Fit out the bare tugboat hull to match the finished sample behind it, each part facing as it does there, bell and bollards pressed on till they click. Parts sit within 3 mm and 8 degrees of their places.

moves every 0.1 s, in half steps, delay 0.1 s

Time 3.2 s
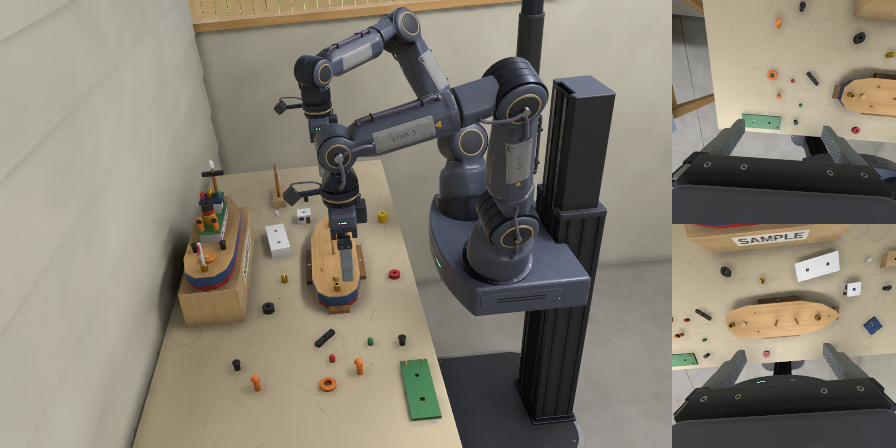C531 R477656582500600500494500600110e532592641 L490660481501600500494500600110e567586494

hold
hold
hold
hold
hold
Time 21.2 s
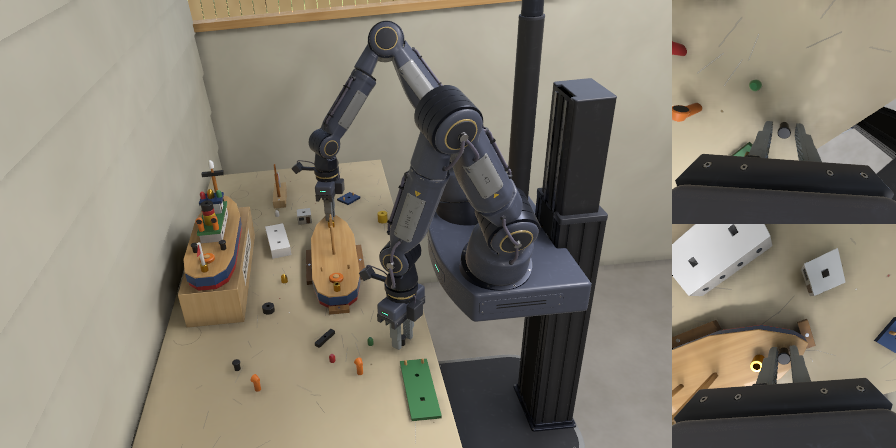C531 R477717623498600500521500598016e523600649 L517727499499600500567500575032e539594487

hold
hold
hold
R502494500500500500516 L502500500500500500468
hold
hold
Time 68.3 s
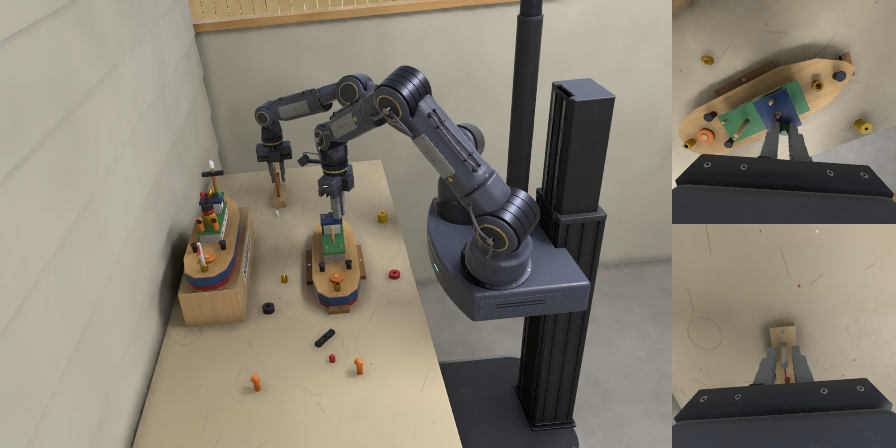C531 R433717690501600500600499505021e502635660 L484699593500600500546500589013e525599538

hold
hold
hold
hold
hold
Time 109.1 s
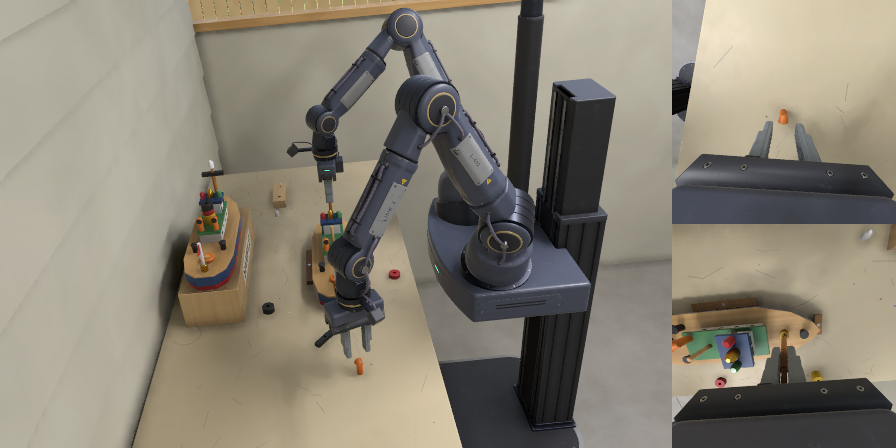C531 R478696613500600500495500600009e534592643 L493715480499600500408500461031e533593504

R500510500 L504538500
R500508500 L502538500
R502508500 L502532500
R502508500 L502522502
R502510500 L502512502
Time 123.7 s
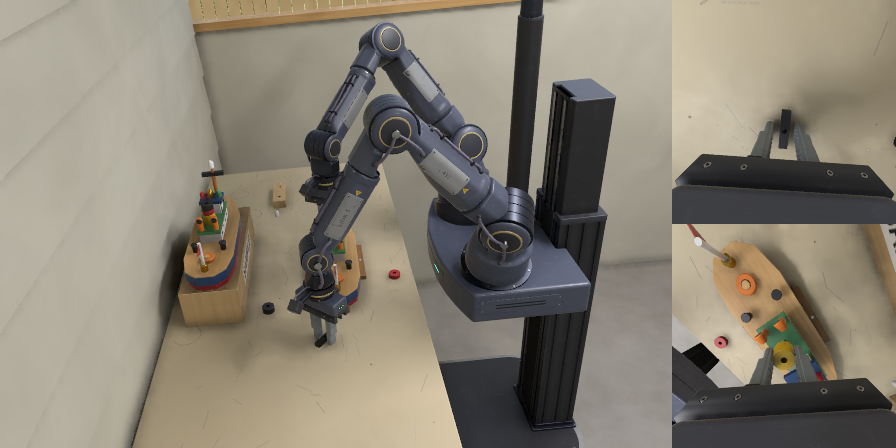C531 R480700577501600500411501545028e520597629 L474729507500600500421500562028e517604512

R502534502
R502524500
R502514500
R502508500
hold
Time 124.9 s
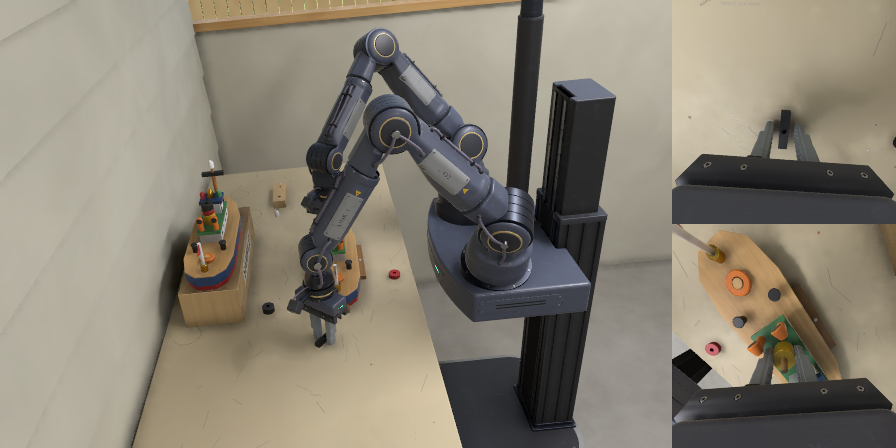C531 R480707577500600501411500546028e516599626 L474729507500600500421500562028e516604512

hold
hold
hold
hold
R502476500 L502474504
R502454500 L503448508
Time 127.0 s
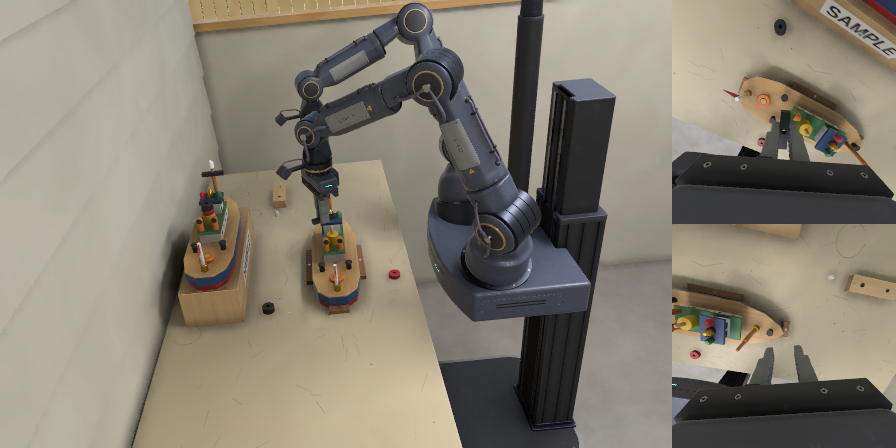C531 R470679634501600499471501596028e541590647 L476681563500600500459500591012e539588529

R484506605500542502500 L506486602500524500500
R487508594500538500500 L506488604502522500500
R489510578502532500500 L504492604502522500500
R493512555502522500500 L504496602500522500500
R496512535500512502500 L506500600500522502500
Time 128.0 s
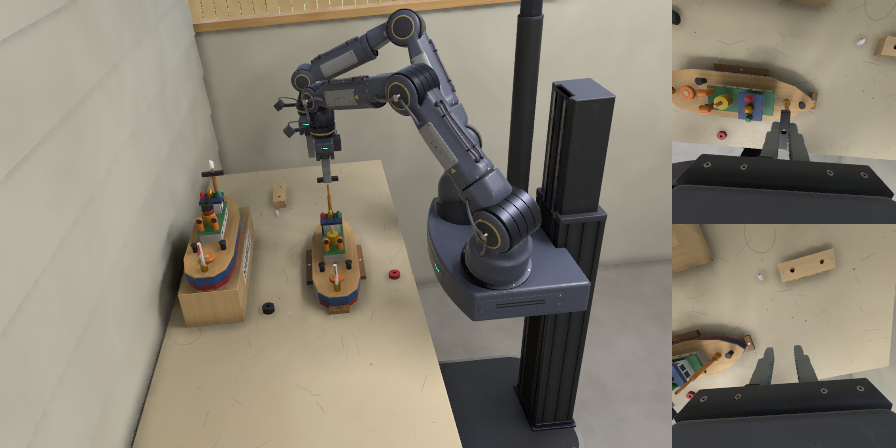C531 R466683663500600500510500600028e538593652 L478681612500600499494501600012e532603556

hold
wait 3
R502498498
L503500496
R502496496
hold
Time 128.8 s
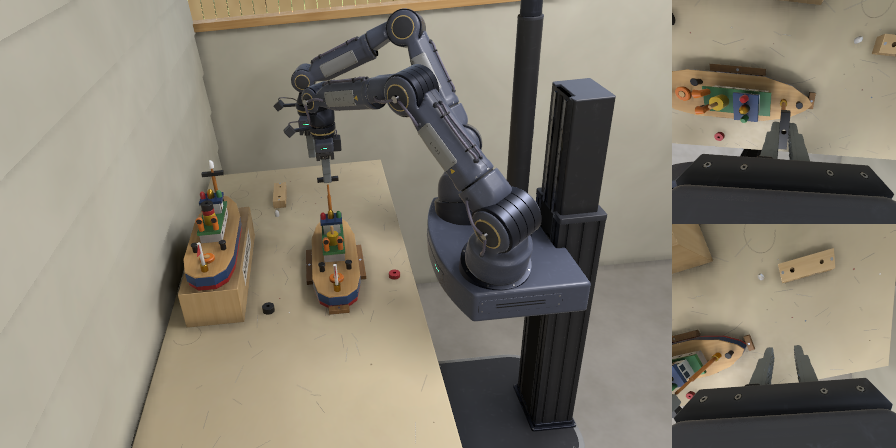C531 R466683663500600500510500600028e538593652 L478681613500600499494501600012e531604558

hold
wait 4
L502502498
L500508498502500502500
L500510498
L502508498
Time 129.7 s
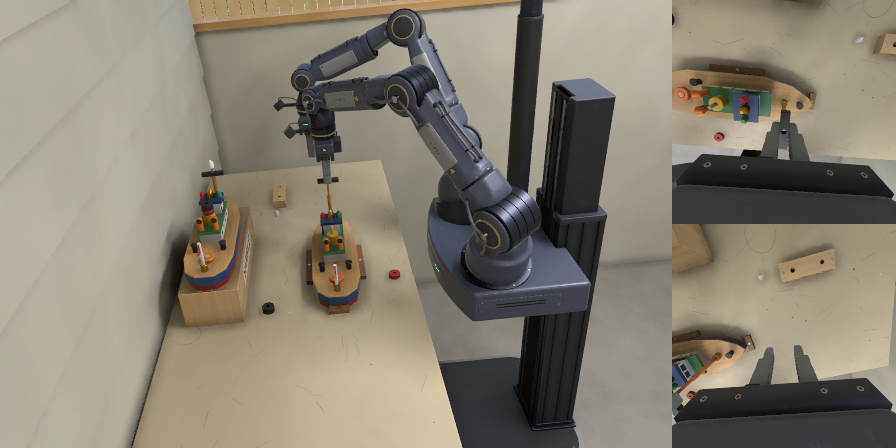C531 R466683662500600500510500600028e538593651 L478682613500600500494500600012e531604558

L504508498
L502510498
L502512498
L502518498e499508510
L502522498
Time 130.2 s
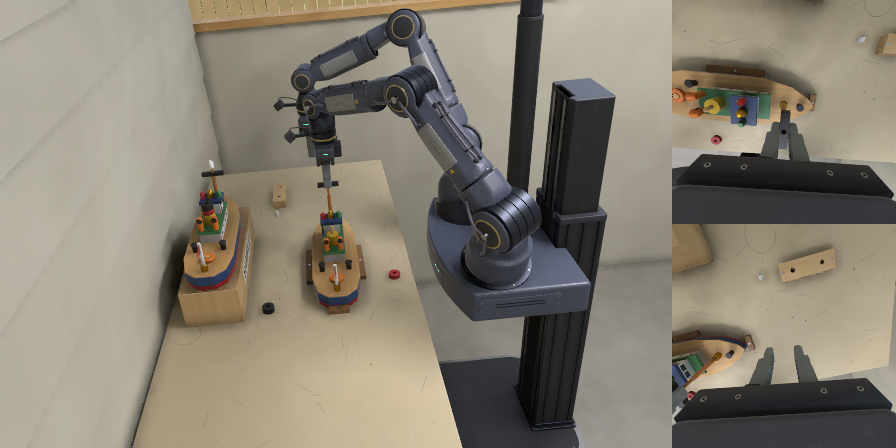C531 R466683662500600500510500600028e538593651 L478685613499600500494500600012e531604558

L502524498500502500500
L502520496
L502518498
L502510498
L504506498
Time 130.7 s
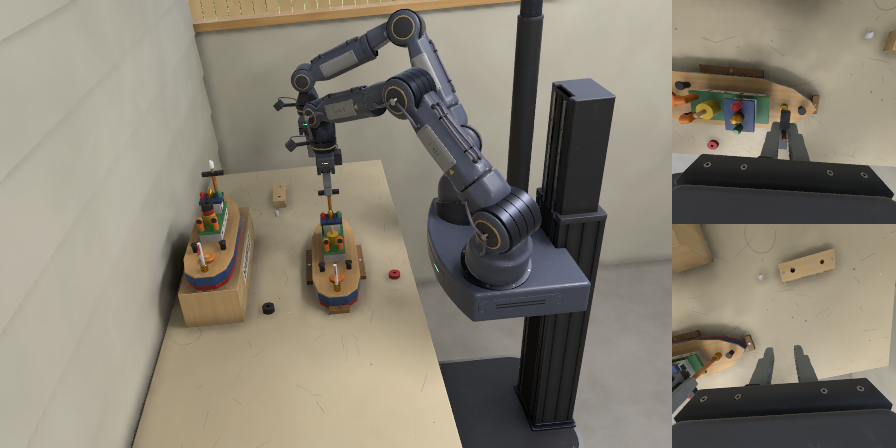C531 R466683662500600500510500600028e538593651 L478691612500600500495500600012e530606559

hold
L502500498
hold
hold
L502498498500500500515
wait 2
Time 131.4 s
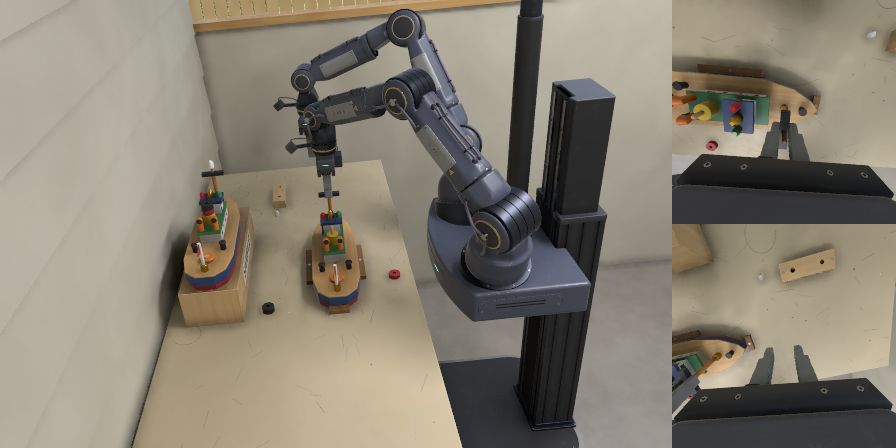C531 R466683662500600500510500600028e538593651 L478692612500600500495500600012e530606560

hold
hold
hold
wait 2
L502482498
L502462498
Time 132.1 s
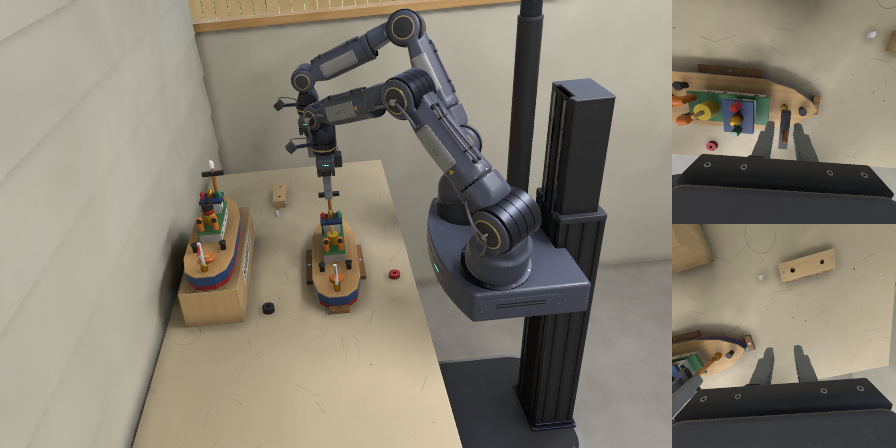C531 R466683662500600500510500600028e538593651 L478692612500600500495500600027e530606560

L504450500
L504448498
L510446487500504500500
L521444473500512500517
L542456449500526500500
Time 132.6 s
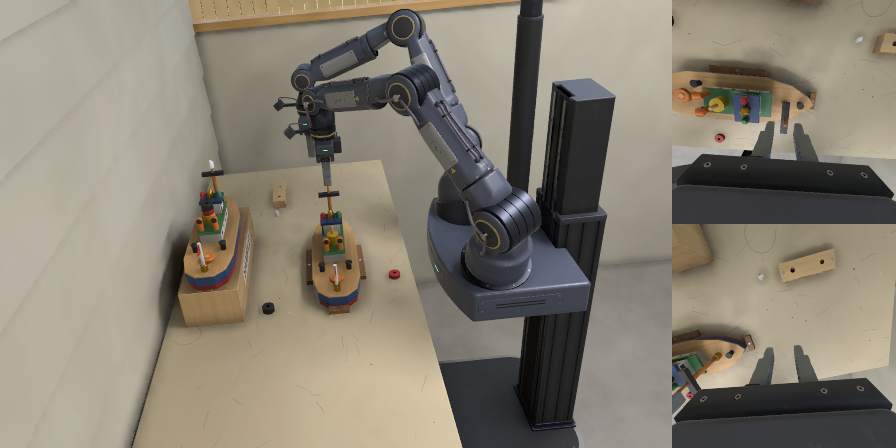C531 R466683662500600500510500600028e538593651 L478681611500600500496500600027e532603557

L562474428500538500500
L573498417500544500500
L572516415500546500500
L570532415500546500500
L567542419500544500500
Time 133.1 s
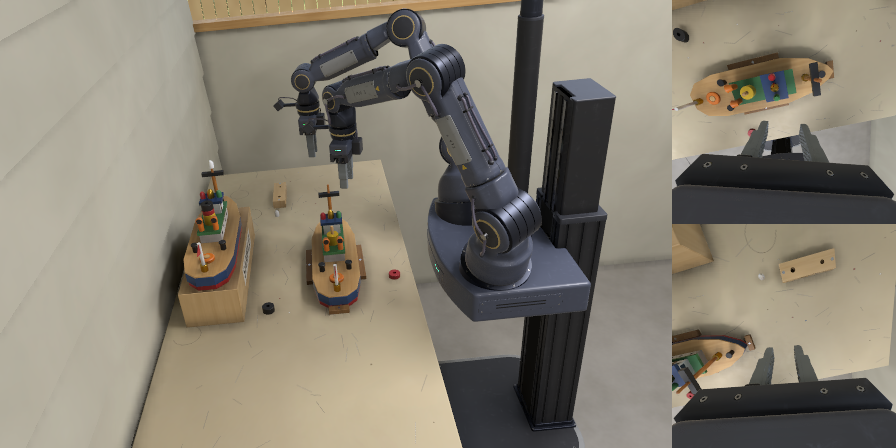C531 R466683662500600500510500600028e538593651 L493676594499600501529500596044e542589538

L565552424498542500500
L560560428498540500500
L556570433500540500500
L551578440500538500500
L546586446498534500500
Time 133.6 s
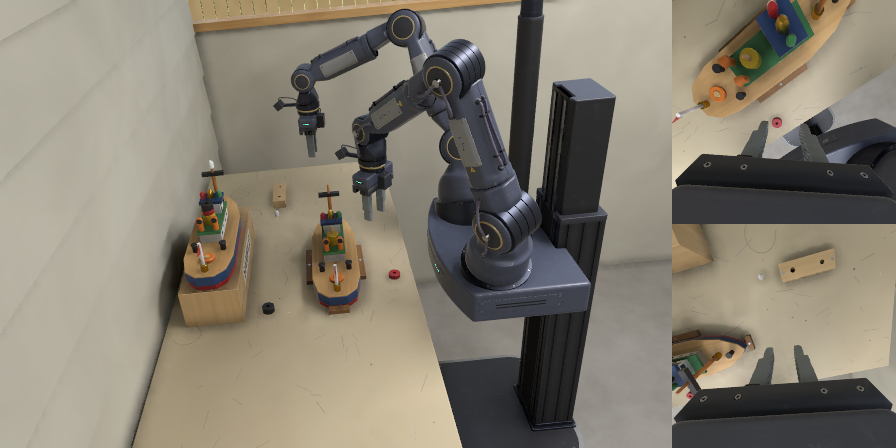C531 R466683662500600500510500600028e538593652 L509691574499600501564500577044e547585524

L537592455498532500500
L527588471500526500500
L518580480500520500500
L511564489500512500500
L505548493500506500500
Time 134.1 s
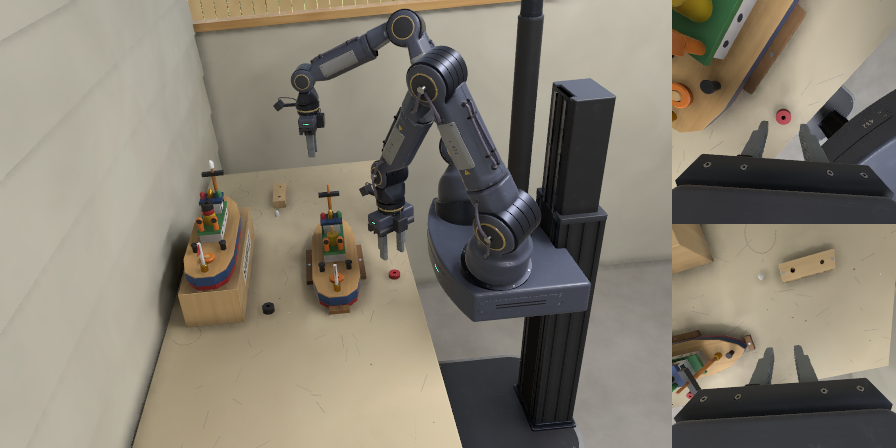C531 R466683662500600500510500600028e537593652 L517715564500600500582500557044e539589529

L502524498
hold
L502498498
hold
hold
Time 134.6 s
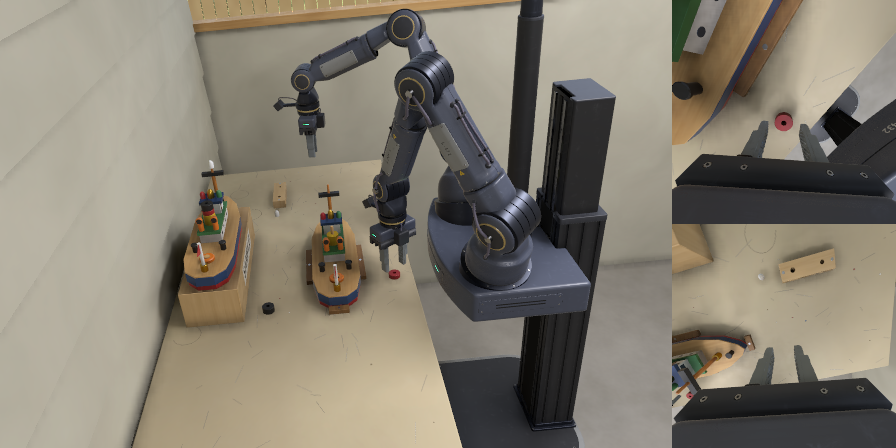C531 R466683662500600500510500600028e538593651 L518721563500600500584500555044e535592534

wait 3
L502516500
L500530498
L500534498
L502526498
L504514500
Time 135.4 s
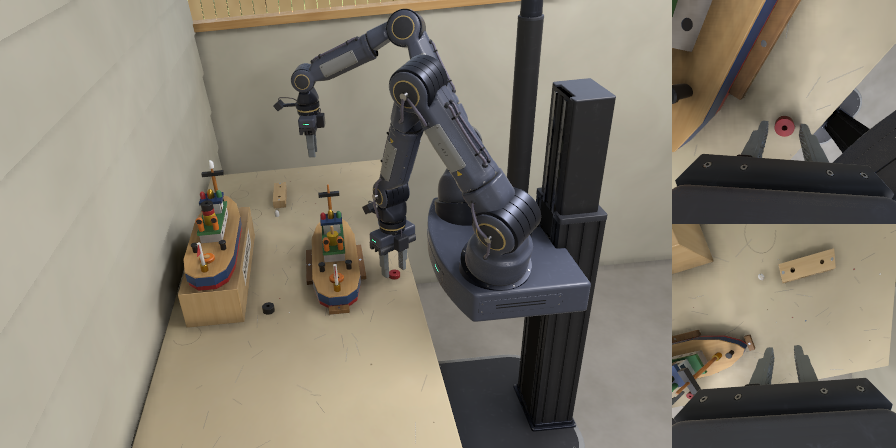C531 R466683662500600500510500600028e538593651 L518726563500600500584500555044e532595538

hold
L502500498
L500500498500500500472
hold
hold
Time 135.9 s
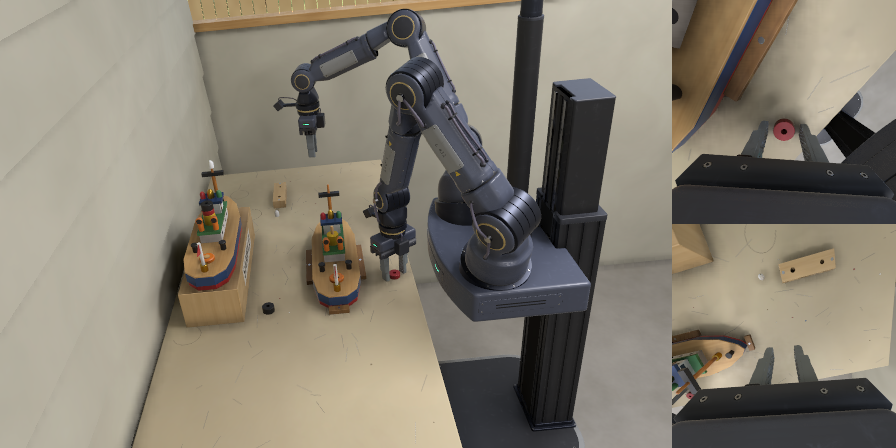C531 R466683662500600500510500600028e538593651 L518728563500600500584500555044e531596540

hold
hold
hold
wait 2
R479506492500502500500 L500476500500502500500
R452514486500504500500 L498450500
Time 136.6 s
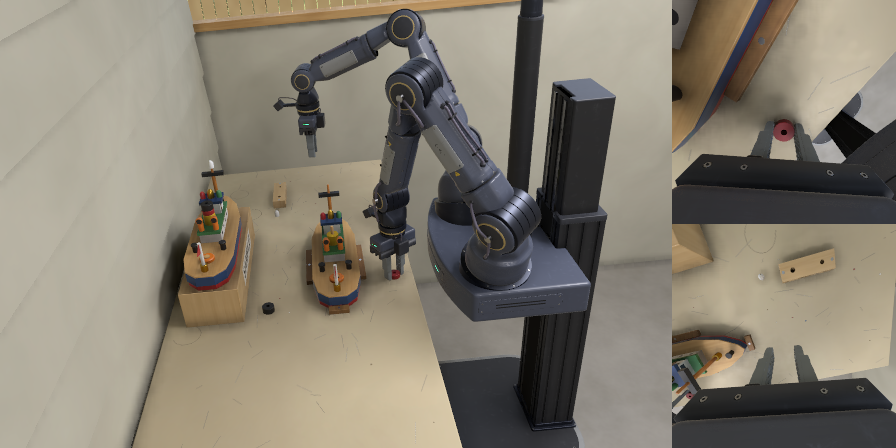C531 R465683662500600500510500600028e538593651 L518728563500600500584500555028e531596540

R431532478500506500500 L486426504500506500500
R422548475500506500500 L475414507500510500500
R423560477500506500500 L461412513500510500500
R427568479500508502500 L448416518500512500500
R433578482500508502500 L434422524500514500500
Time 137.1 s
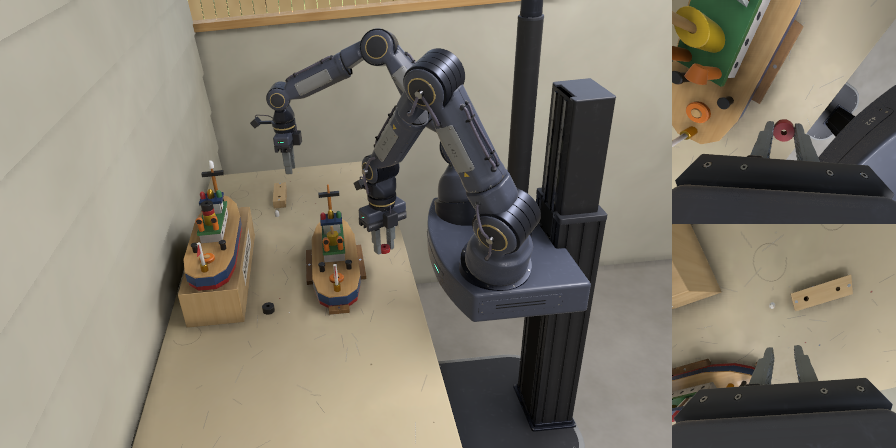C531 R446695657501600500515500599028e519604650 L511707566500600500587500549028e538589525

R444582483500506502500 L425432527500516500500
R458582487500504502500 L415444530500516500500
R473572491500504502500 L413458531500516500500e464520520
R487554495 L421474528500514500500
R496540498 L432488522500512500500
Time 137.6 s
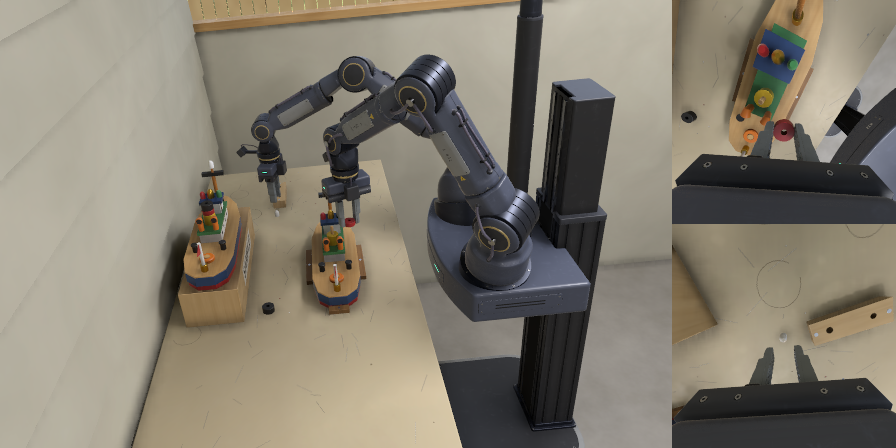C531 R434716654500600500520500598028e504620648 L489692574500600500593500536028e534591523

R500520500 L454506516500508502500
L473514509
L490510503
R504496498 L498504498
hold
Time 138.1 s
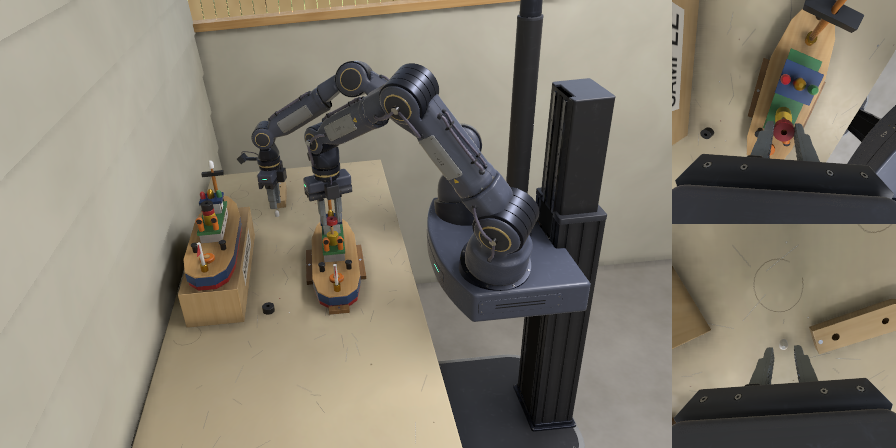C531 R433720654500600500520500598028e502623648 L480693577500600500595500531028e527595528

hold
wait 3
R502518498 L502504500
R500536498 L502508500500502498500
R500540498 L502510500
R502530498 L502508498500500500500
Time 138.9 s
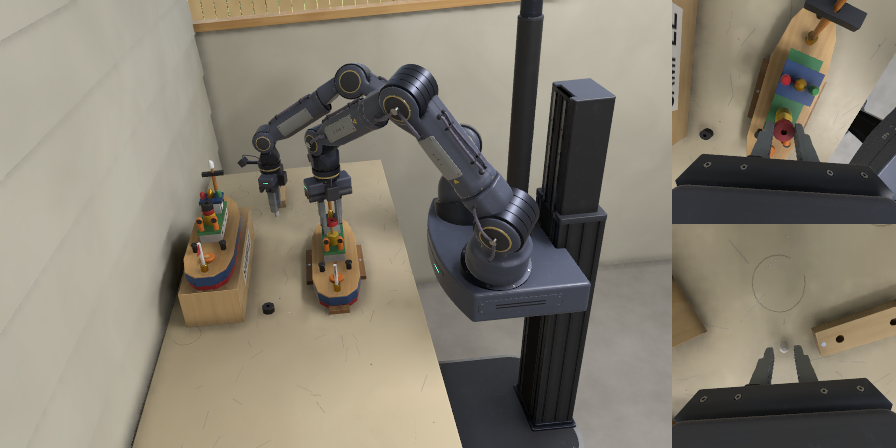C531 R433724654500600500520500598028e501625648 L480695577500600500595500531028e526596528

R502516498 L502510498
L502510498
R502498500 L502506498
hold
hold
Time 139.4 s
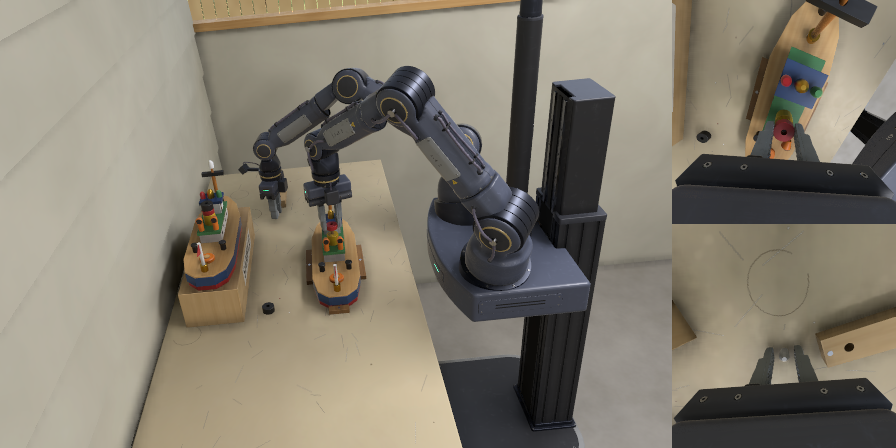C531 R433728654500600500520500598028e499627648 L480697577501600500595500531028e525597529

hold
L502506500
L502512500
R502498498 L502516498
L502514498
L502510498
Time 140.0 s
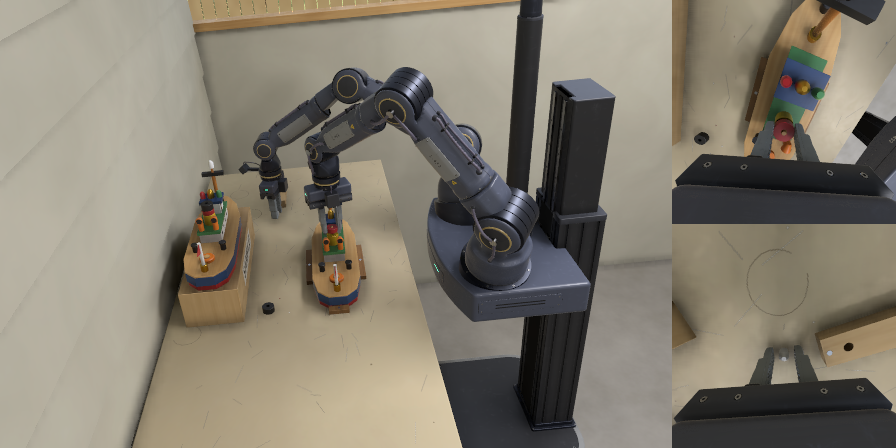C531 R433728654500600500520500598028e499627648 L480700577501600500595499531028e524598529

L502506498
hold
hold
R502498498502502500472 L504500498500500500516
hold
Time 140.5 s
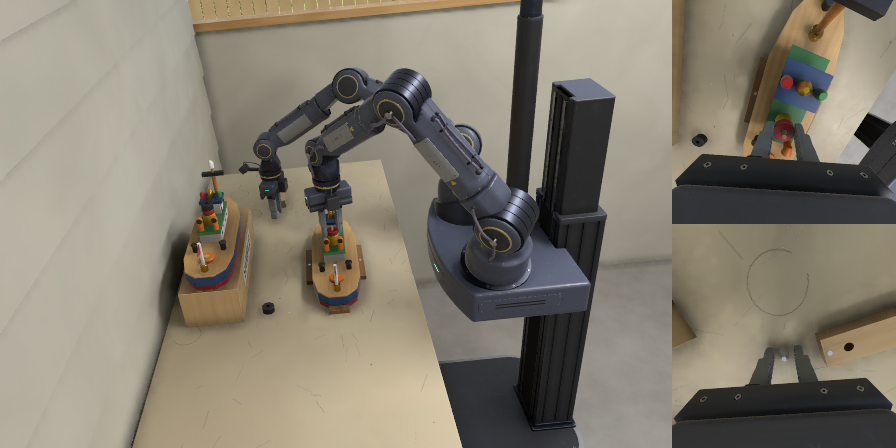C531 R433728654500600500520500598028e499627648 L480701577500600500595500531028e524598530

R502498498500500500500
hold
hold
hold
hold
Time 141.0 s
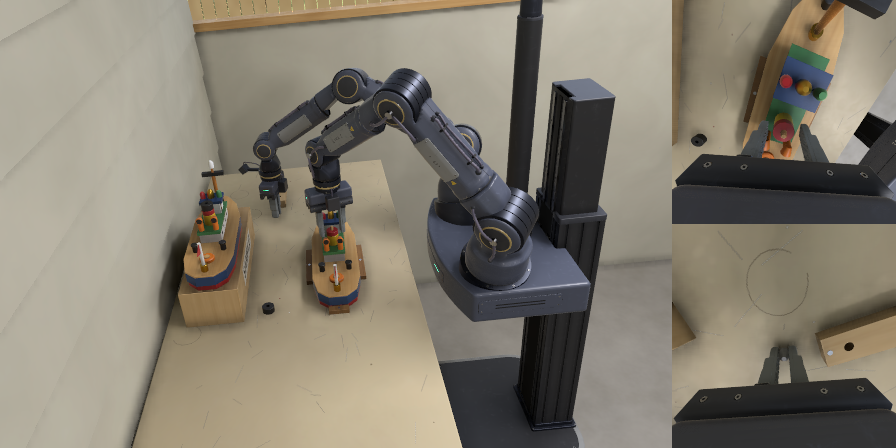C531 R433728654500600500521500598013e499627648 L480702577501600500595499531044e524598530

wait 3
R504474498 L502472498
R509450493e517472504 L500446496500498500500
R518426484 L486434484500488500500
R529416476 L470440465500474500500
R538412463 L449456444500458500500
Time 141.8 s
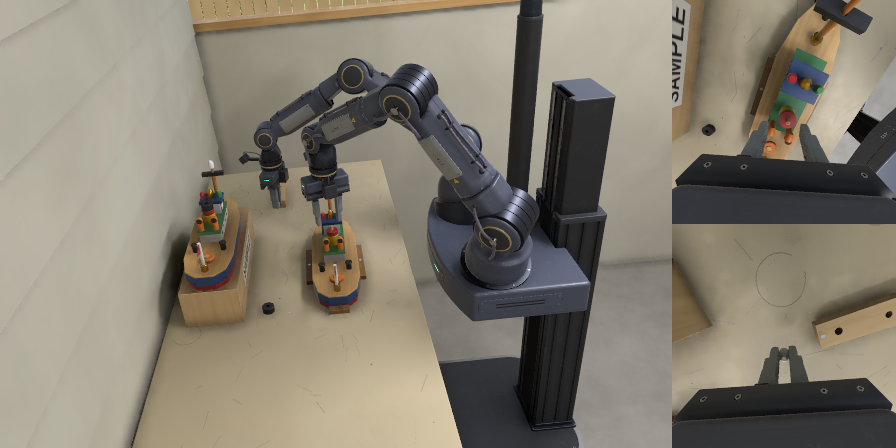C531 R435717652500600500521500598013e503621648 L477691575501600500593500537044e527596527

R547416456 L435472429500446500500
R557420451 L426488420500438500500
R560428448 L426504422500438500500
R564432442 L426520420500436500500
R567438440 L428532424500438502500
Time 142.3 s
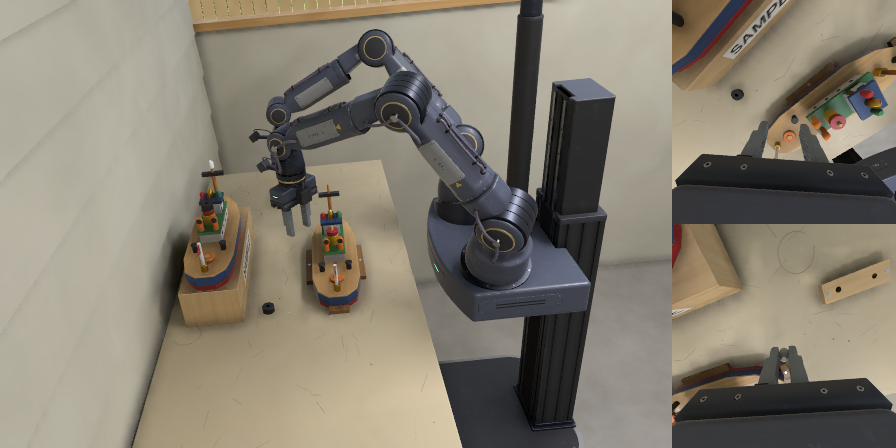C531 R449696639499600500521500598013e517603644 L459687556501600500562499578044e524597523

R569444439 L435546429500442502500
R571448437 L440558435500444500500
R573452435 L447574444500448500500
R571462437 L459582457500454502500
R566472442 L472586469498462502500
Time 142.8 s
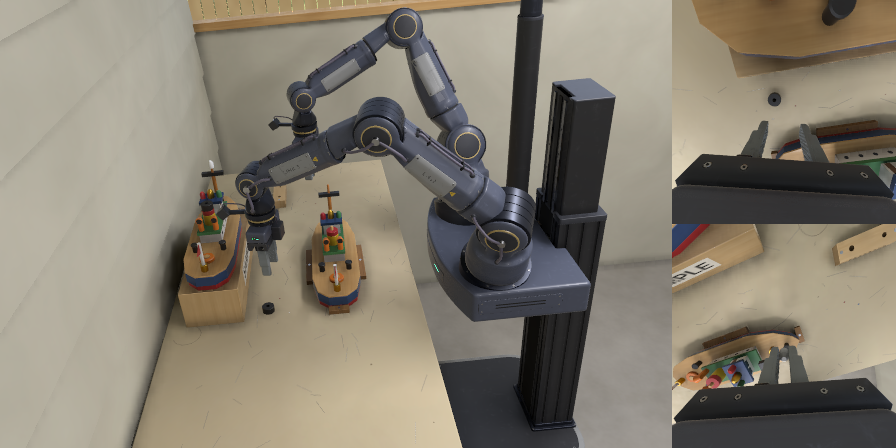C531 R467683623500600500521500598013e534591641 L442703540501600500515499599044e512608521

R556482449 L484580482498472502500
R542498463 L493564491500482502500
R527508477 L498544496500490502500
R513508488 L502522498
L502508500500500500500
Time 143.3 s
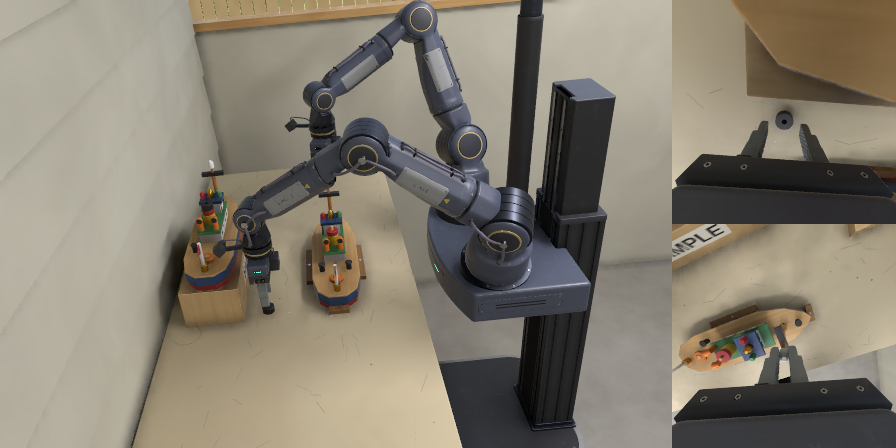C531 R478681613500600500521500598013e543587640 L439720536500600500495500600044e504619523

hold
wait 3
R502498500
L502496502
hold
hold
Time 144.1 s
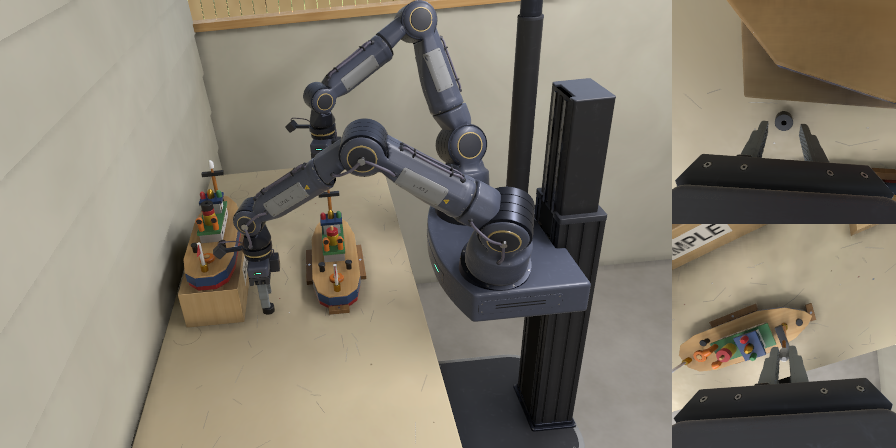C531 R478681613500600500521500598013e543587640 L439720536500600500495500600044e504619523

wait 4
R502504500 L502518498
R500510500 L504534498
R500512500 L504538498
R502508500 L502528500500500502500
R502508500 L502518500
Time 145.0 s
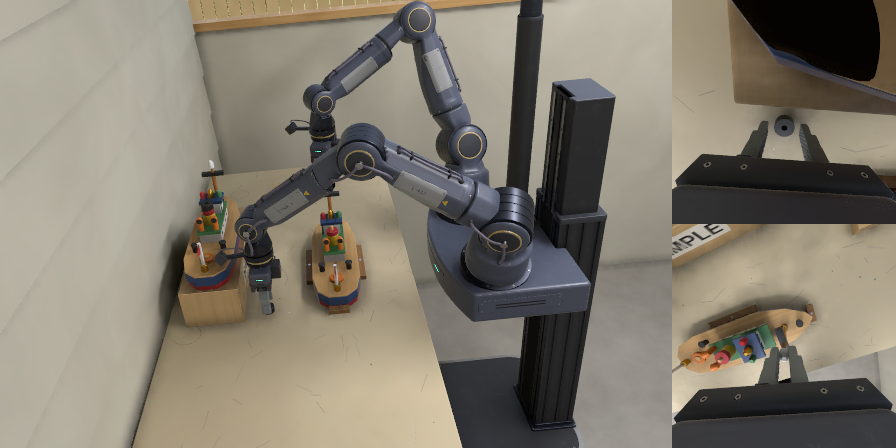C531 R478683613500600500521500598013e542587640 L439726536501600500495500600044e502622523

R502508500
R502510500
R502510500
R502508500
R502504500
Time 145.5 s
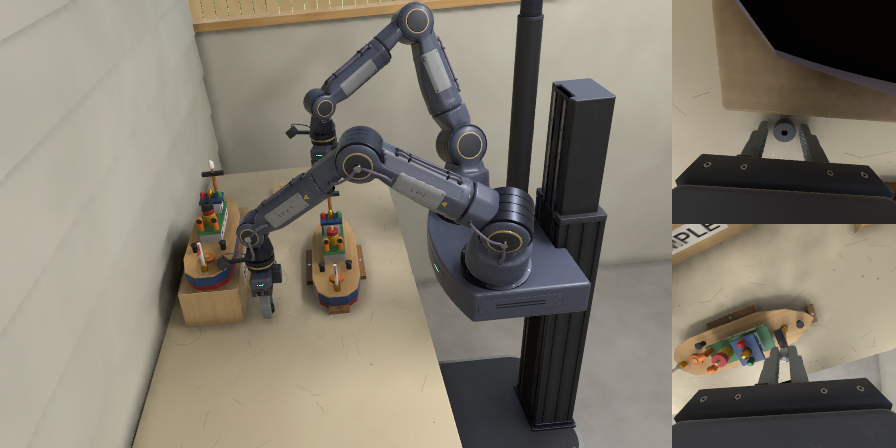C531 R478686613500600500521500598013e540588640 L439728536500600500495500600044e501623523

R502502500
hold
hold
R502500498500500500515 L502498500500500500472
hold
hold
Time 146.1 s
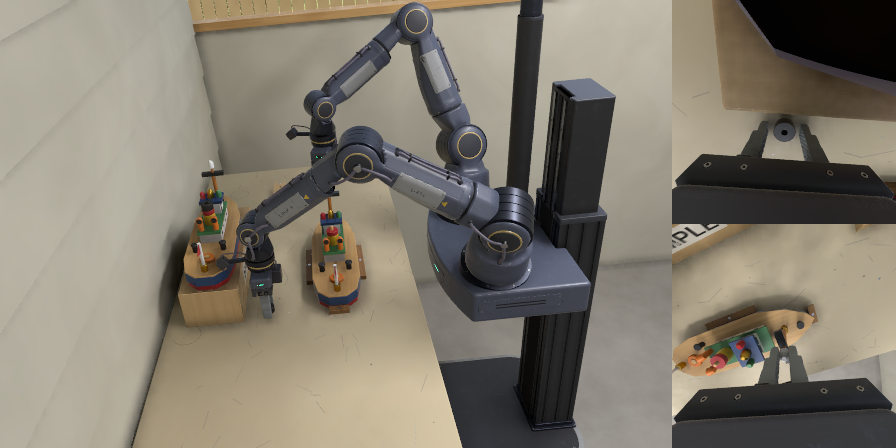C531 R478686613500600500521500598013e540588640 L439728536500600500495500600044e501623523

hold
hold
hold
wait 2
R502474500 L504476503
R500452502 L511452509
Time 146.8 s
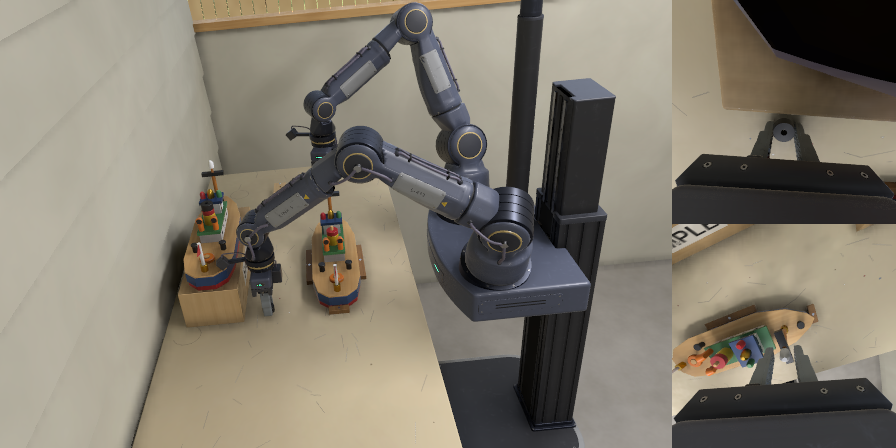C531 R478687612500600500521500598028e540588640 L439728536500600500495500600028e501623523

R491444513500504500500 L523432521
R479454525500510500532 L536424532
R466486536500512500500 L548422547
R461522541500512500500 L557428554
R468534534500510500500 L562436561
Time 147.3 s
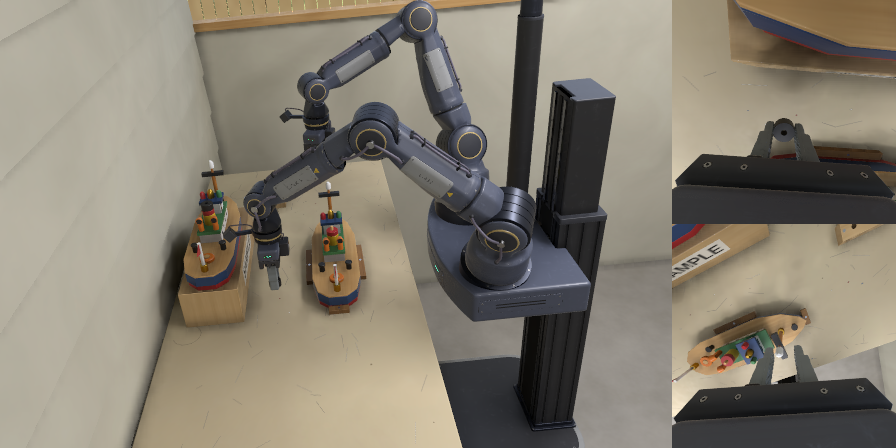C531 R473676617500600500526500597034e542587641 L446711543499600500495500600028e510610525

R484530520500506500500 L566442565
R495516507 L570448566
L573452570
L571460570
L571468570
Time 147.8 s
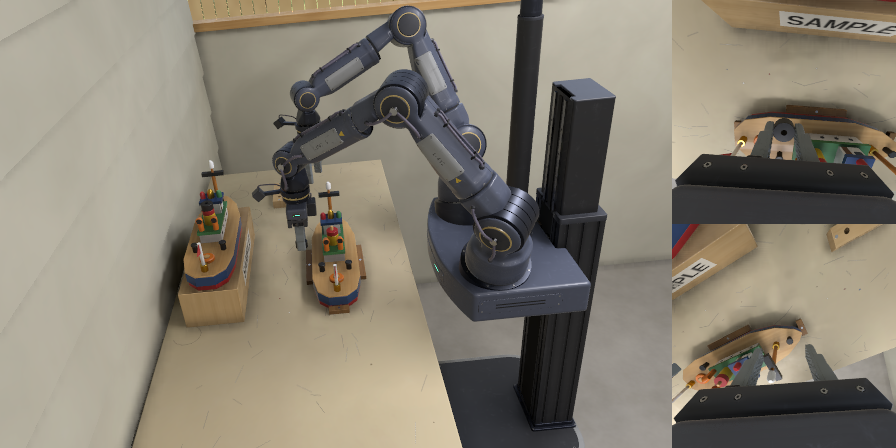C531 R468683623500600500531500595060e536590641 L463696560499600500495500600028e525598531

L564478561502498498500
L557488554
L541502537500500500500
L525512523
hold
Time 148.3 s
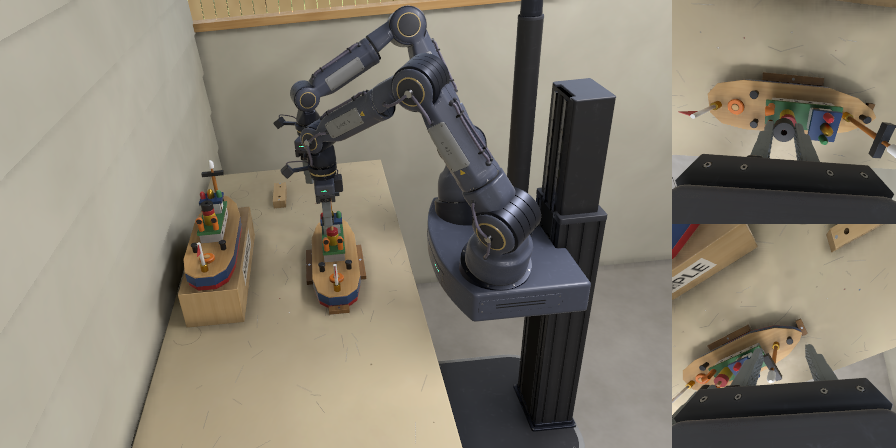C531 R468683623500600500531500595060e536590641 L479692576500600500494500600028e534593536

L504502502
hold
hold
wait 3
L502504500500500502500
L502510500
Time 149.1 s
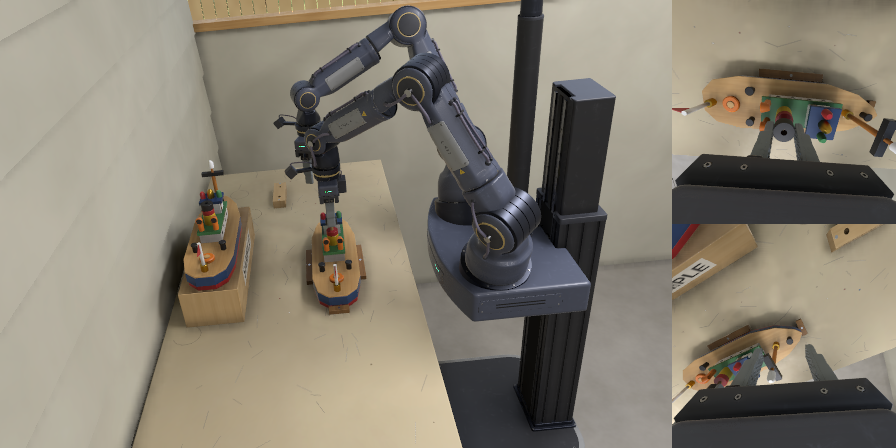C531 R468683623500600500531500595060e536590641 L480693577500600500495500600028e534593537

L502510500500500502500
L502510498
L502508498
L502508498
L502510500
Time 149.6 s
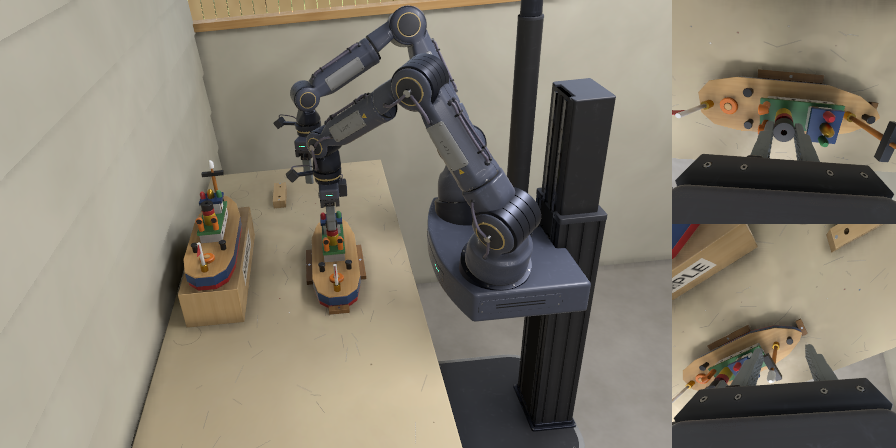C531 R468683623500600500531500595060e536590641 L480696577499600500495500600028e533594538

L504512500
hold
hold
L502500498500500500516
hold
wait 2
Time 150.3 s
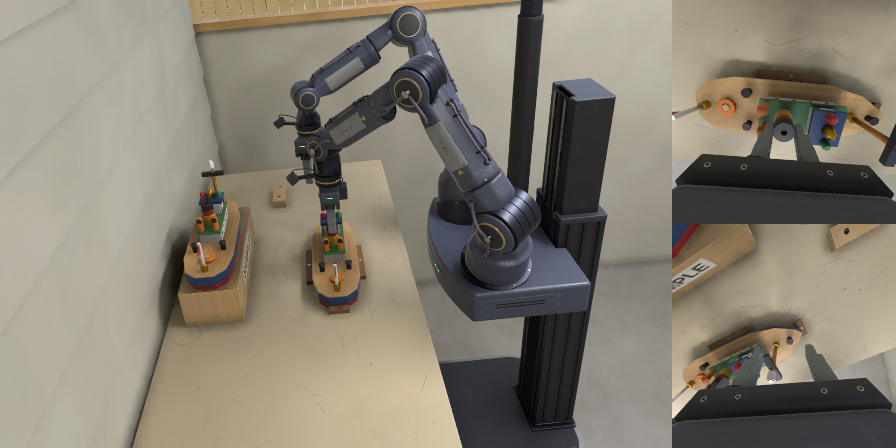C531 R468683623500600500531500595060e536590641 L480698577499600500495500600028e532594539

hold
hold
hold
hold
L502478500
L504458498
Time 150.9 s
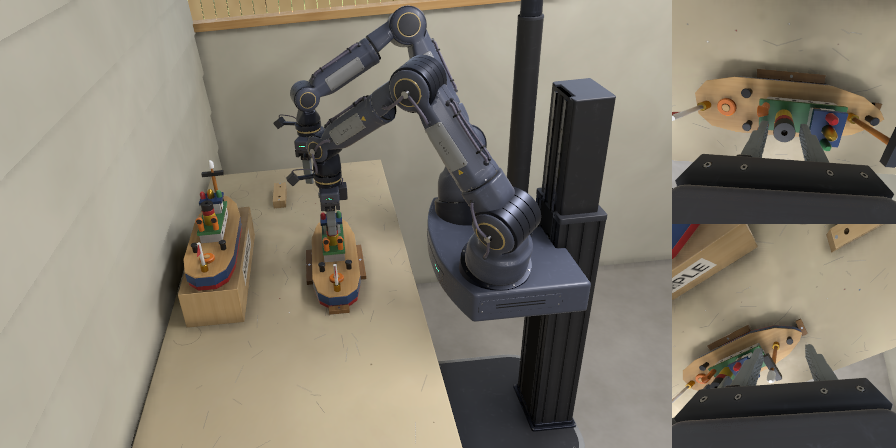C531 R468683623500600500531500595060e536590641 L480698577499600500495500600044e532594539

L510448487500496502500
L521448469500492500516
L534452448500488498500
L546456428500482498500
L555462417500480500500
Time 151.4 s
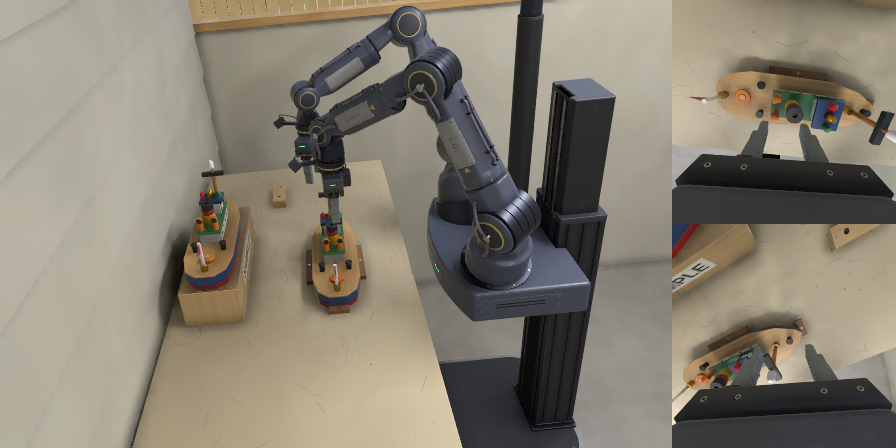C531 R468683623500600500531500595060e536590641 L484686571499600500489500599044e540588531

L558468413500480500500
L558474411500478498500
L558480411500478498500
L560484410500478498500
L560488412500480498500
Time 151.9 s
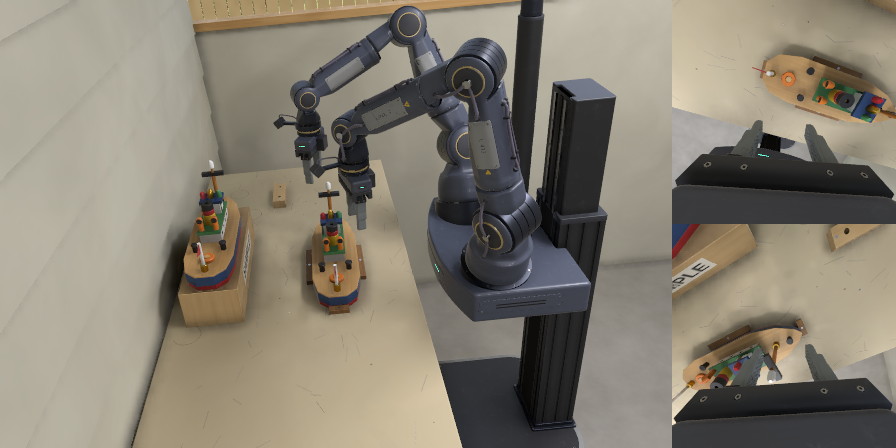C531 R468683623500600500531500595060e536590641 L498678548499600500470499595060e557582511

L553492421500482498500
L543498434498484498500
L531504452498490498500
L522508469500494500500
L512504484500496500500
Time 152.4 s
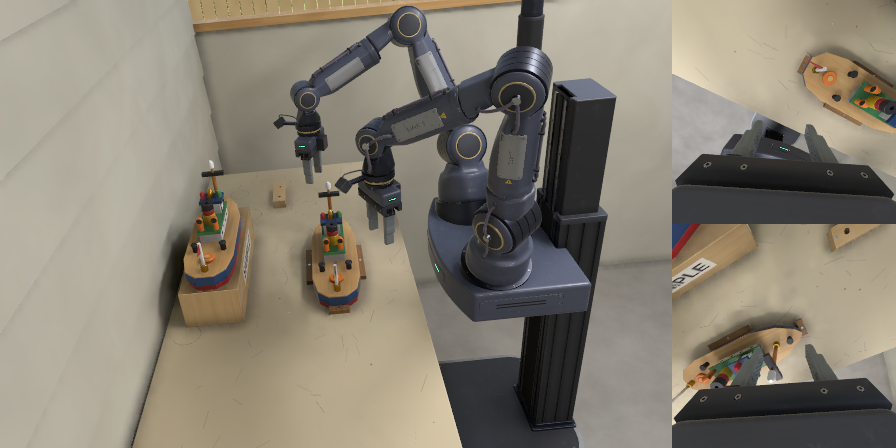C531 R468683622500600500531500595060e536590641 L510677529500600500456500590060e571583495

hold
hold
hold
hold
L502500500
